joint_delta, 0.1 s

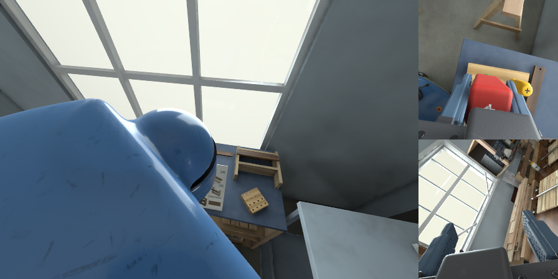R joints 72 60 125 -24 -96 41, 168 -760 1670, -9 -100 -1, -72 7 -69, 94. L joints 103 13 114 -15 -110 34, -74 650 1111, -31 22 -93, 59 81 0, 46. Torso joints 835. Base. Head 62 46. Camera 68 72 1762, 33 61 -72, 88 -47 0

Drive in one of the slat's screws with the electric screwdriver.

R500499499500501501500 L500501503499496499490 B500500500
